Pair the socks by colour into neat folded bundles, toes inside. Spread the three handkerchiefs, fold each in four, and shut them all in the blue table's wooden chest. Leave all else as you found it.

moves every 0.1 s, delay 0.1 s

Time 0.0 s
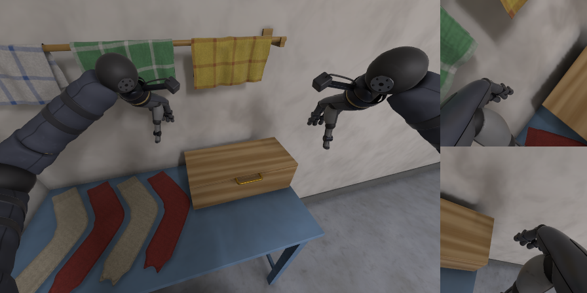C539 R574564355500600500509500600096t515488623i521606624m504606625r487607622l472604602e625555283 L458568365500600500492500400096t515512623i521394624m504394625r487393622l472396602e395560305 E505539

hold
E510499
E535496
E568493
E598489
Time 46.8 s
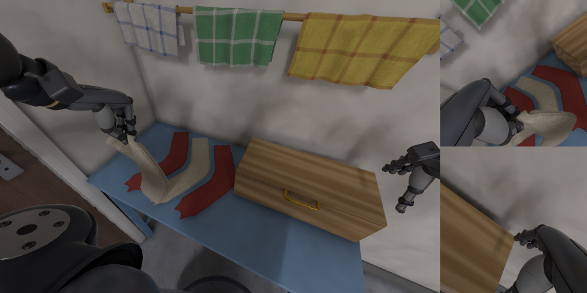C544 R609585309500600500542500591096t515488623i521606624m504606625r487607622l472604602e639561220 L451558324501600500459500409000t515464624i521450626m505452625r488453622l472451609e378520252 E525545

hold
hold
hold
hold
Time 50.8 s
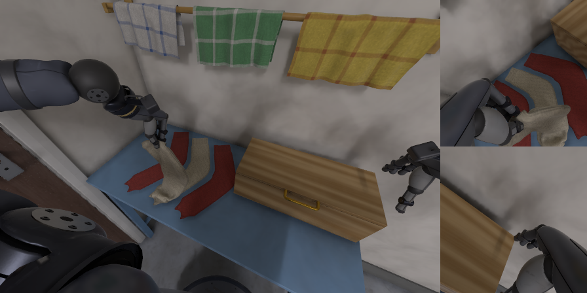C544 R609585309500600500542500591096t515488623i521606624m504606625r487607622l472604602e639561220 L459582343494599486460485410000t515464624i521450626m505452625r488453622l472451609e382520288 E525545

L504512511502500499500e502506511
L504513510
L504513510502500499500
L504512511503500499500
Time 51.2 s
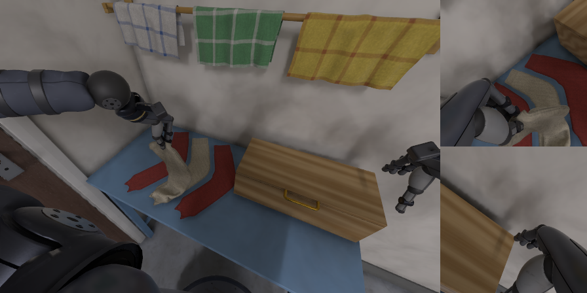C544 R609585309500600500542500591096t515488623i521606624m504606625r487607622l472604602e639561220 L461587348495599488460488409000t515464624i521450626m505452625r488453622l472451609e383524293 E525545

L504512511503500499500
L504512511502500499500
L504512510502500499500
L504512510503500499500
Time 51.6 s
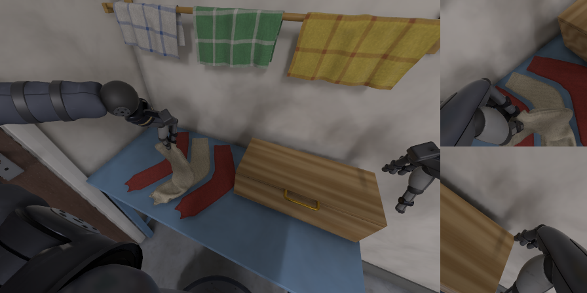C544 R609585309500600500542500591096t515488623i521606624m504606625r487607622l472604602e639561220 L462593353496600492459491409000t515464624i521450626m505452625r488453622l472451609e383529297 E525545

L504509508503500499500
L503506506502500499500
L501503503
L500501501
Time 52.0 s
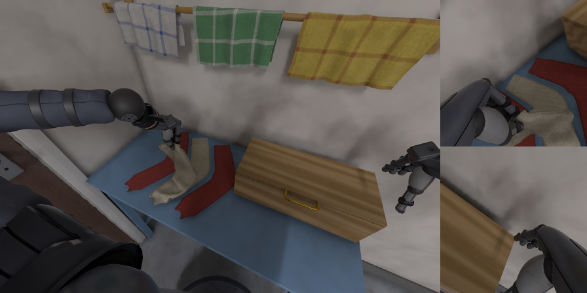C544 R609585309500600500542500591096t515488623i521606624m504606625r487607622l472604602e639561220 L463596356498600495459494409000t515464624i521450626m505452625r488453622l472451609e383533300 E525545

hold
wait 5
L501502503
L503504507501500500500
L504506511502499499500
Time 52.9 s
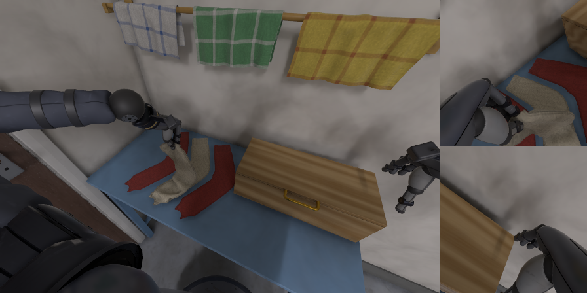C544 R609585309500600500542500591096t515488623i521606624m504606625r487607622l472604602e639561220 L464597357498600495459495409000t515464624i521450626m505452625r488453622l472451609e384533301 E525545

L505508513502499499500
L506509514502500499500
L506509514
L506509513502500499500
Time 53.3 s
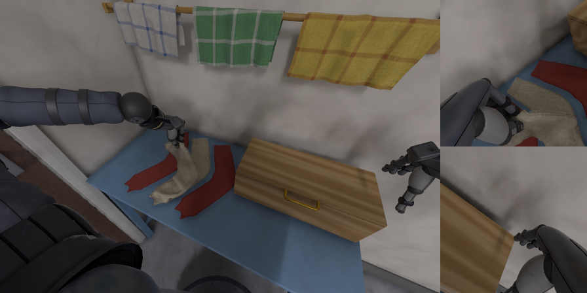C544 R609585309500600500542500591096t515488623i521606624m504606625r487607622l472604602e639561220 L466600363499600498460498409000t515463624i521450626m505452625r488453622l472451609e388528306 E525545

L505510513
L505510513
L505510513501500499500
L505511513
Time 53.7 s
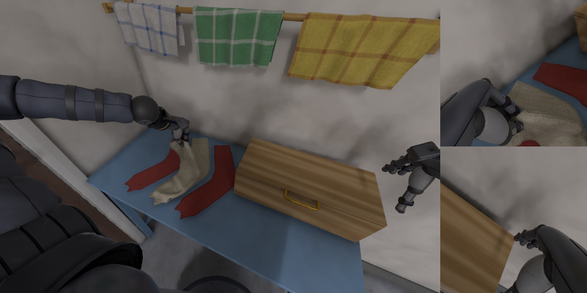C544 R609585309500600500542500591096t515488623i521606624m504606625r487607622l472604602e639561220 L468604368499600499460499409000t515463624i521450626m505452625r488453622l472451609e392526310 E525545

L505511512
L505511512
L505511512
L504512512
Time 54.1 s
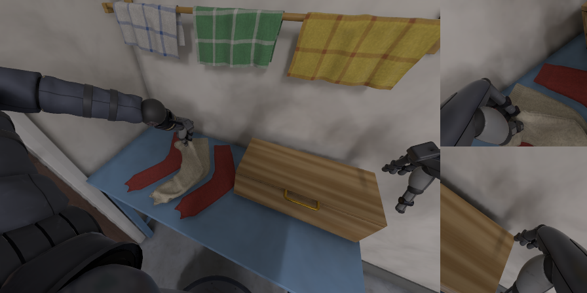C544 R609585309500600500542500591096t515488623i521606624m504606625r487607622l472604602e639561220 L471610374500600500460500408000t515463624i521450626m505452625r488453622l472451609e399524317 E525545

L504512512
L504512512
L504513512
L504513511
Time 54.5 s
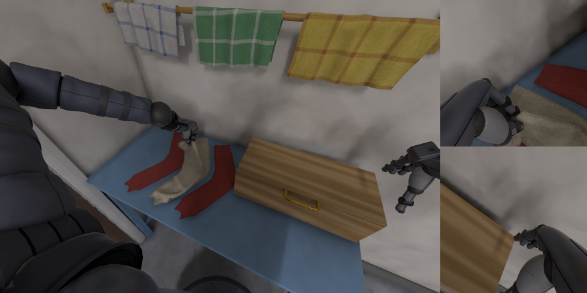C544 R609585309500600500542500591096t515488623i521606624m504606625r487607622l472604602e639561220 L473616380500600500460500408000t515463624i521450626m505452625r488453622l472451609e405525323 E525545

L505513511
L504513511
L504513511
L504513511
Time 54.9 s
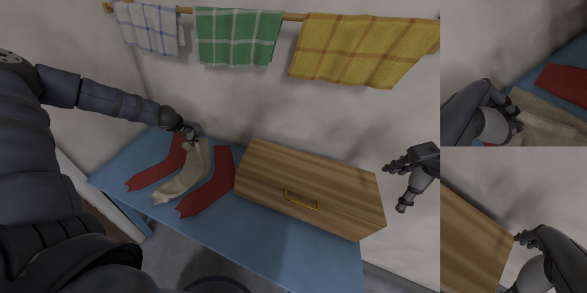C544 R609585309500600500542500591096t515488623i521606624m504606625r487607622l472604602e639561220 L475622385500600500460500409000t515463624i521450626m505452625r488453622l472451609e410527327 E525545

L504513510e515503510
L504513510e517500510
L504514510
L504514510
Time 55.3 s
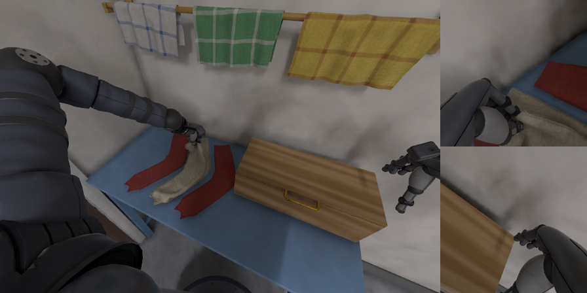C544 R609585309500600500542500591096t515488623i521606624m504606625r487607622l472604602e639561220 L477628390500600500460500409000t515463624i521450626m505452625r488453622l472451609e417529332 E525545

L503513509
L503510507e512505507
L502508505e511500505
Le506501503
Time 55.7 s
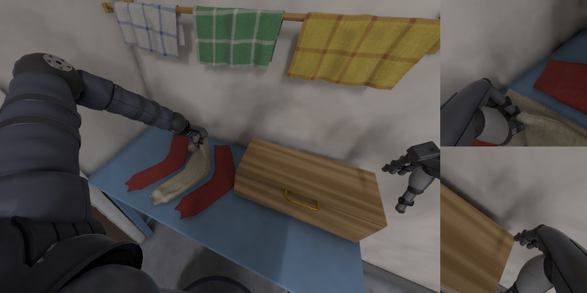C544 R609585309500600500542500591096t515488623i521606624m504606625r487607622l472604602e639561220 L478633393500600500460500408000t515463624i521450626m505452625r488453622l472451609e422531335 E525545

L500501501
hold
hold
hold
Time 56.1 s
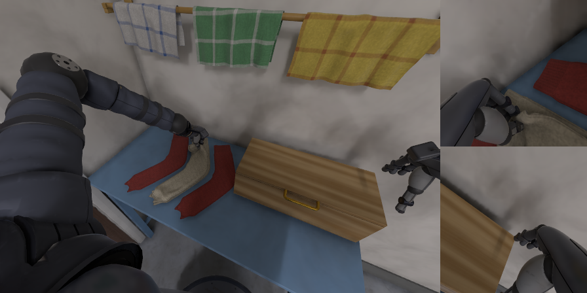C544 R609585309500600500542500591096t515488623i521606624m504606625r487607622l472604602e639561220 L478634394500600500460500408000t515463624i521450626m505452625r488453622l472451609e422531335 E525545

hold
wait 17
L500500500499500501500t504467484i497519491m500507496r499497500l500498501
L500501501t502487495i500497500m499491500r499489501l497488503
L501502501498501501500t500515500i500477501m500477501r499471502l499472502
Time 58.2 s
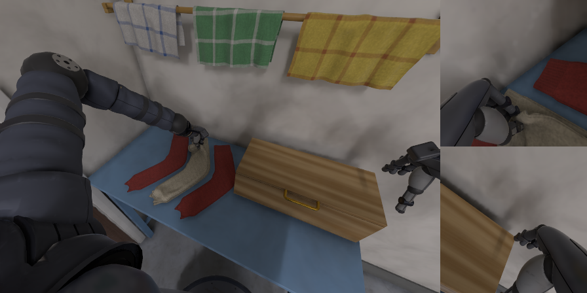C544 R609585309500600500542500591096t515488623i521606624m504606625r487607622l472604602e639561220 L478634394500600499460499408000t515463624i522450626m504452625r487453622l472450609e423530335 E525545

L501503500497500501500t500529501i500471501m500467501r499467500l500469500
L501502501497500502500t500534501i498470498m501474499r501476499
L500501501497500502500t500518500i499484498m500485499r501489498l502489498
L501500501497500501500t500505499r501496499l502495498e515492502
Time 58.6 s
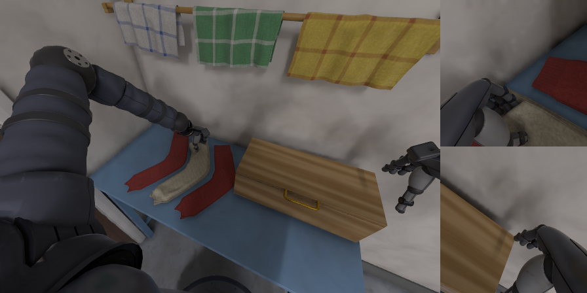C544 R609585309500600500542500591096t515488623i521606624m504606625r487607622l472604602e639561220 L478635394497600495459494409056t515490625i521418626m504419625r487418622l471417610e430527337 E525545

L501501501497500501500m500498500l501497499e514494502
L500501501497500502500i500501500e514495502
L501500502497500502500l500499500e512496502
L501500502497500502500e508499502
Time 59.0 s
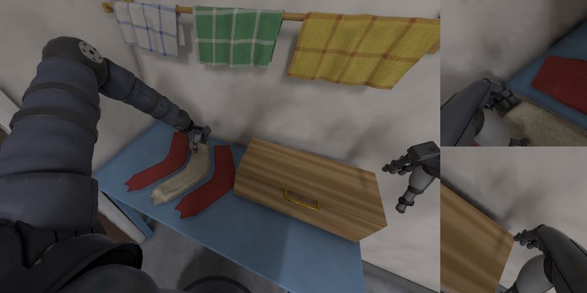C544 R609585309500600500542500591096t515488623i521606624m504606625r487607622l472604602e639561220 L479635394495599490460489409060t515491624i521415625m504416625r487416622l472413609e436524338 E525545

L501500502497500501500e502502501
L501499503497500501500e500504501
L501499503497500502500e499505501
L502498505497500502500e502504502
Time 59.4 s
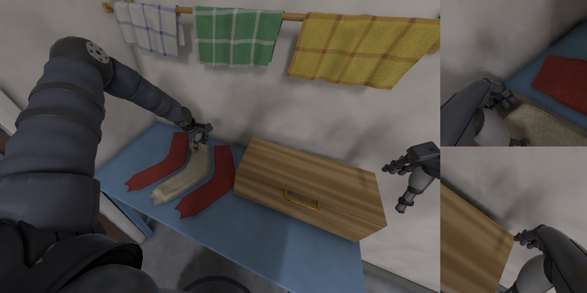C544 R609585309500600500542500591096t515488623i521606624m504606625r487607622l472604602e639561220 L479635395493599486460484410060t515491624i521416625m504416625r487416622l472413609e437526339 E525545

L503498505497500501500e506502502
L503498504497501501500e508501502
L501498503e507499501
L501498502e505497500
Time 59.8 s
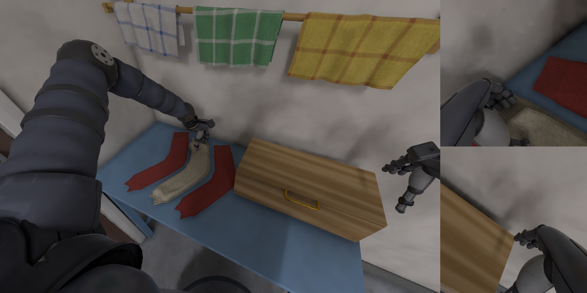C544 R609585309500600500542500591096t515488623i521606624m504606625r487607622l472604602e639561220 L480634397491598481460479411060t515491624i521416625m504416625r487416622l472413609e439526339 E525545

hold
hold
hold
L499492499504499498500e500490497
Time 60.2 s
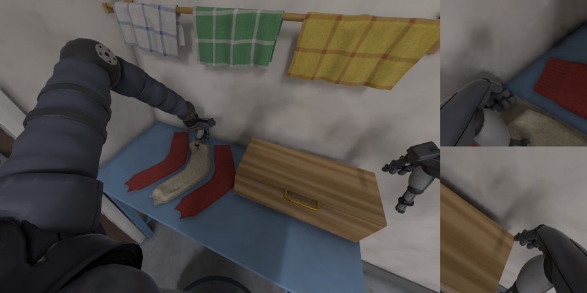C544 R609585309500600500542500591096t515488623i521606624m504606625r487607622l472604602e639561220 L480634397491598481460479411060t515491624i521416625m504416625r487416622l472413609e440526339 E525545

L498484496507499497500e501478493
L497482493507500496500e499478492
L496484492506500497500e494481491
L496485491506500497500e478490491
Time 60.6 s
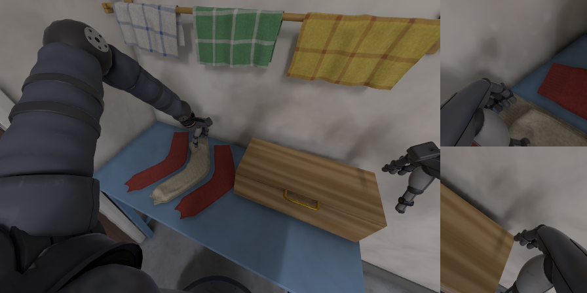C544 R609585309500600500542500591096t515488623i521606624m504606625r487607622l472604602e639561220 L479628396495599490459489409060t515491624i521416625m504416625r487416622l472413609e440519337 E525545

L494486488505500497500e463497489
L490487483503501498500
L487488477502504499500
L486489473502506499500
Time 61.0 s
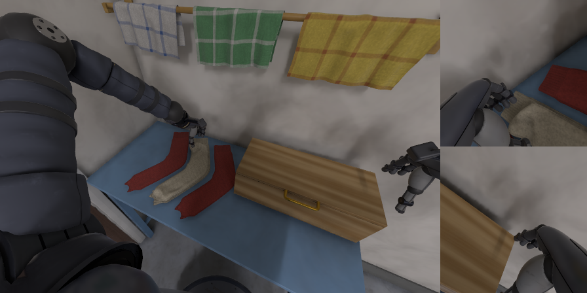C544 R609585309500600500542500591096t515488623i521606624m504606625r487607622l472604602e639561220 L476622390499600497458497409060t515491624i521416625m504416625r487416622l472413609e427516332 E525545

L484491471502506499500
L482493470501506499500
L482495469500507500500
L483496469500507500500
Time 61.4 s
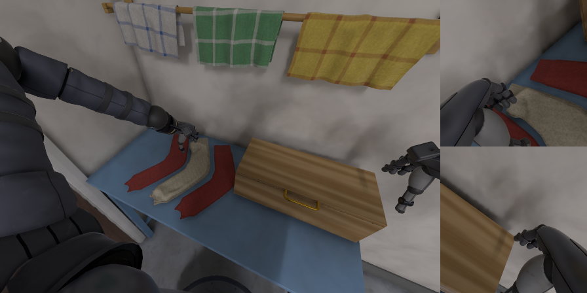C544 R609585309500600500542500591096t515488623i521606624m504606625r487607622l472604602e639561220 L468618375500600500448500414060t515491624i521416625m504416625r487416622l472413609e406516320 E525545

L484498470500507500500
L485501471500507500500
L484503471499507500500
L484503470499508500500
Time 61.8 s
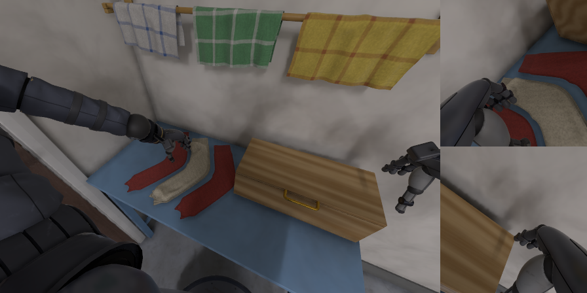C544 R609585309500600500542500591096t515488623i521606624m504606625r487607622l472604602e639561220 L461618362501600500439501421060t515491624i521416625m504416625r487416622l472413609e396517309 E525545

L484504470500508501500
L484505470500508501500
L484507471499508500500
L484508472499507500500
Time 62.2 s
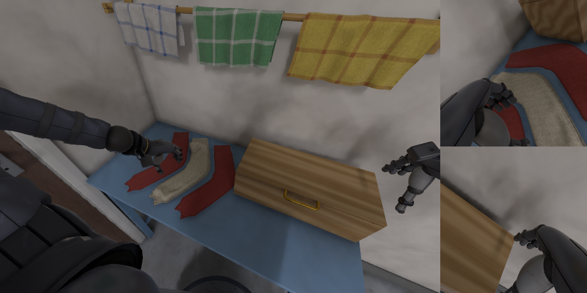C544 R609585309500600500542500591096t515488623i521606624m504606625r487607622l472604602e639561220 L454620349501600500430501429060t515491624i521416625m504416625r487416622l472413609e390515300 E525545

L485509473499505501500
L486510474500504501500
L486512477500503500500
L486516481
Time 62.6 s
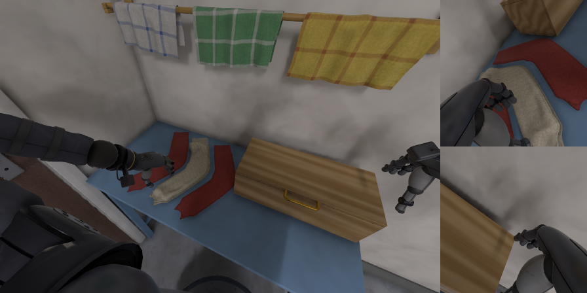C544 R609585309500600500542500591096t515488623i521606624m504606625r487607622l472604602e639561220 L448624337500600501425501434060t515491624i521416625m504416625r487416622l472413609e384518291 E525545

L489517485
L493516490
L497511494
hold
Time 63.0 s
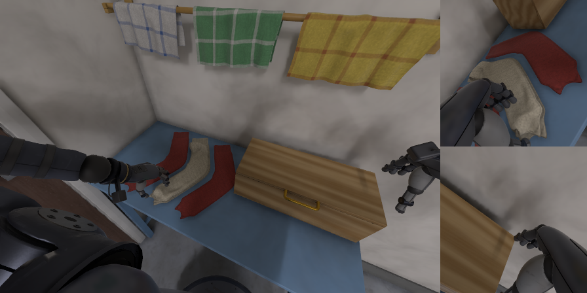C544 R609585309500600500542500591096t515488623i521606624m504606625r487607622l472604602e639561220 L445631332501600500425501434060t515491624i521416625m504416625r487416622l472413609e380524288 E525545

hold
L500500500
L499500500
Le499502498
Le497505495
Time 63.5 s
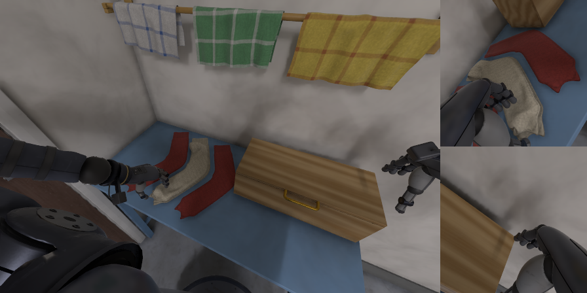C544 R609585309500600500542500591096t515488623i521606624m504606625r487607622l472604602e639561220 L444631332500600500425500434060t515491624i521416625m504416625r487416622l472413609e380525287 E525545

Le496507494
Le496507494
Le496508493
Le495509492
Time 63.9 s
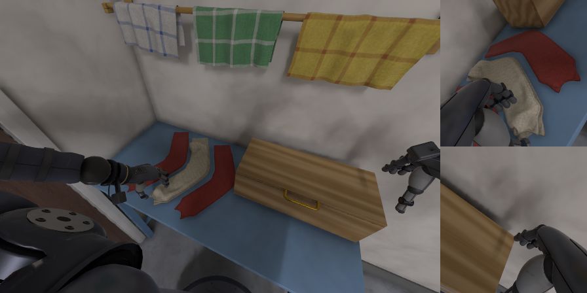C544 R609585309500600500542500591096t515488623i521606624m504606625r487607622l472604602e639561220 L444631332500600500425500434060t515491624i521416625m504416625r487416622l472413609e378528284 E525545

Le495510492
Le495510492
Le495511491
Le495512490
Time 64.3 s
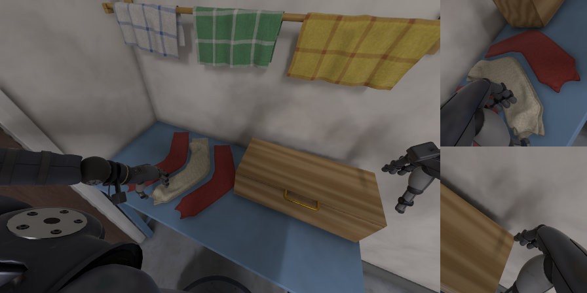C544 R609585309500600500542500591096t515488623i521606624m504606625r487607622l472604602e639561220 L444631332500600500425500434060t515491624i521416625m504416625r487416622l472413609e376532281 E525545

Le495514489
Le495514489
Le497514491
Le496515489
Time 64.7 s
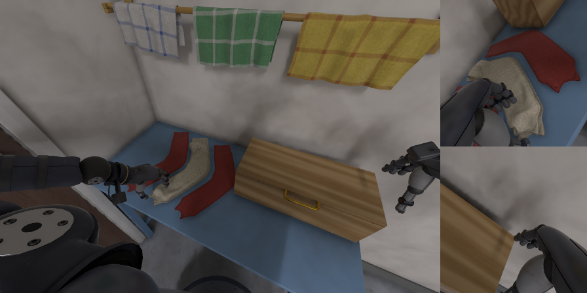C544 R609585309500600500542500591096t515488623i521606624m504606625r487607622l472604602e639561220 L444631332500600500425500434060t515491624i521416625m504416625r487416622l472413609e374538276 E525545

Le496516488
Le497516489
Le497518488
Le497521487
